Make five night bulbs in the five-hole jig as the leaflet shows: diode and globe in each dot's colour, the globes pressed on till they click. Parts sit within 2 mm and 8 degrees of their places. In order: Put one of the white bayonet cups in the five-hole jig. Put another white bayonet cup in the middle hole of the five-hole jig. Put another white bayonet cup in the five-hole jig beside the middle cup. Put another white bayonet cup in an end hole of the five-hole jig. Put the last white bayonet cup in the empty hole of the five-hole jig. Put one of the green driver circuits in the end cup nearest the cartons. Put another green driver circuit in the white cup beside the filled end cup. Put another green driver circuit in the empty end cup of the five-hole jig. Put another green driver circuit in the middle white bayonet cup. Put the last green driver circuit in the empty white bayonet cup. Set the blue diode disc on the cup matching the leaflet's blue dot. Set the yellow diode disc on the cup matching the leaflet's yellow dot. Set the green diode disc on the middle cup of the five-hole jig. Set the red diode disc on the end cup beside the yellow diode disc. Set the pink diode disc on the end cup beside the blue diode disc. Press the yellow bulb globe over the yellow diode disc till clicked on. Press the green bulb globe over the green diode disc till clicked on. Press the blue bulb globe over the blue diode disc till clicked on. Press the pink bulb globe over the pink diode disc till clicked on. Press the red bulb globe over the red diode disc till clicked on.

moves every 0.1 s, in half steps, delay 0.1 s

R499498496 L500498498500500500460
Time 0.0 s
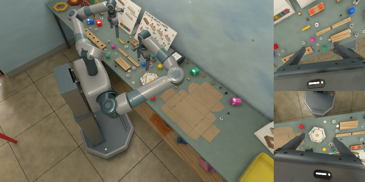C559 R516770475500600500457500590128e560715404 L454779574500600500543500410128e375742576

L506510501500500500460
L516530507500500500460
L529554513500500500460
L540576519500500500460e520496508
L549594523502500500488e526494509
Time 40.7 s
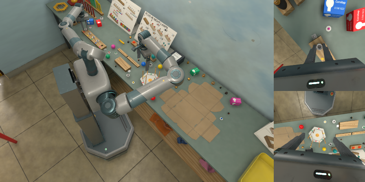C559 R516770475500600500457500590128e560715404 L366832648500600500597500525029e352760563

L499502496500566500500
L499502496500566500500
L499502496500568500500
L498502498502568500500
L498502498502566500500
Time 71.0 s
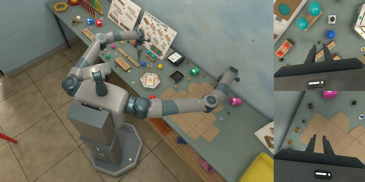C559 R668823447491599505457500410029e617755380 L510826545500600500511500401029e433745509

R524500528515600515500
R533502534517600515500
R543502543518600511500e496506519
R551502545518600507500e498504523
R558502548517596503500
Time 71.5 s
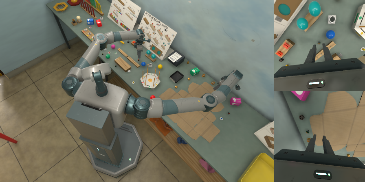C559 R675824454490597524407500463029e616756383 L510826545500600500511500401029e433745509

R560504546514592499500
R553504541510578498500
R543502532506562499500
R526498519504540499500
hold
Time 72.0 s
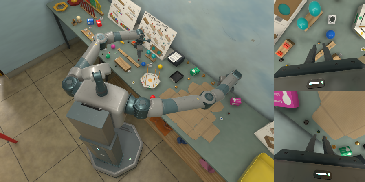C559 R687826464507594532402499522029e615757388 L510826545500600500511500401029e433745509

hold
hold
hold
hold
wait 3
R494496499
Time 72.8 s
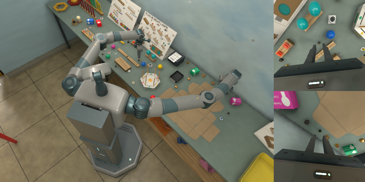C559 R688826464509594533404500527029e615757389 L510826545500600500511500401029e433745509

hold
hold
hold
R498524498 L496524499
R498550498500502498500 L496550501
R496562499 L498564500
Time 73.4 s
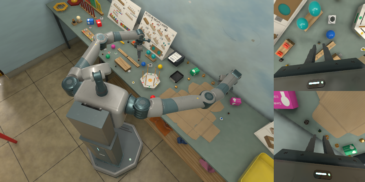C559 R688828464509594533404500527029e615759389 L510828545500600500511500401029e433747509

R496554499 L498556500500502498500
R495536497500502500500 L498536498
R495518497 L496520499
R496506499 L498508498500500500500
R496500499
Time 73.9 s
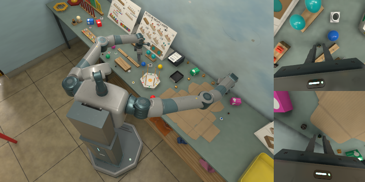C559 R688837464510594532404500528029e614762390 L510837545500600500510500400029e434752509

hold
hold
R495496497500500500471 L496498499500500500471
hold
hold
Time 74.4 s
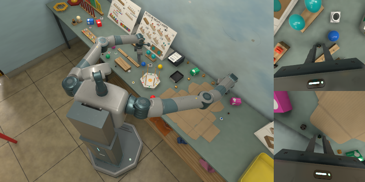C559 R688838464509594532404500528016e614763390 L510838545500600500510500400029e434753508

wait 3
L498498498
R498490498 L498494498
R498484498 L497486496
R496468499 L497470496
R495454497 L498454498
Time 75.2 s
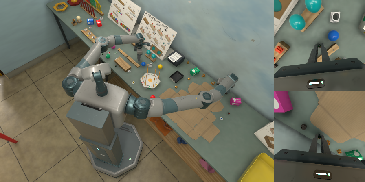C559 R688837465509594532404500528015e614762391 L510837545500600500510500400015e434752508

R495444497 L498446498e504468499
R496446499 L498448498
R496462499 L498464498
hold
L498492498
